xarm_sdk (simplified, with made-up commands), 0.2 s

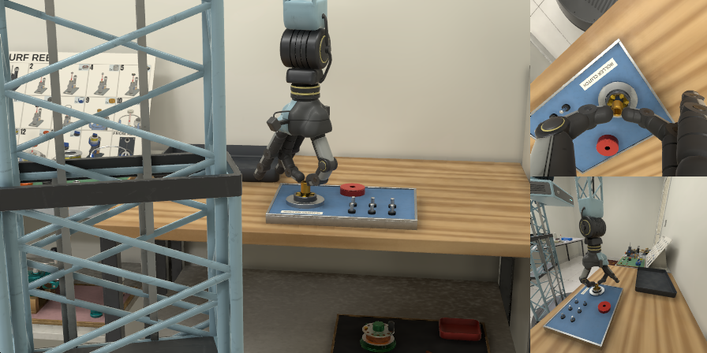R 434 -396 64, 0 0 -100, 86 50 0, 12, tips 0 -21 158, 30 110 169, 0 15 160, -30 110 169. Camera -1277 19 580, 94 -18 -28, -19 -98 -1
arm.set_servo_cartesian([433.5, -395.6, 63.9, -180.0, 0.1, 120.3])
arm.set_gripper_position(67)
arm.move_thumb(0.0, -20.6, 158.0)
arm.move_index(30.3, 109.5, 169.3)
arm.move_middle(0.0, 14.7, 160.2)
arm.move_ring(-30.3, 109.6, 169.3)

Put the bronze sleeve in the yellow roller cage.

arm.set_servo_cartesian([434.9, -395.1, 61.8, -180.0, 0.1, 120.3])
arm.set_gripper_position(0)
arm.move_thumb(0.0, -16.8, 156.1)
arm.move_index(30.3, 110.7, 168.7)
arm.move_middle(0.0, 9.0, 157.4)
arm.move_ring(-30.3, 111.3, 167.9)
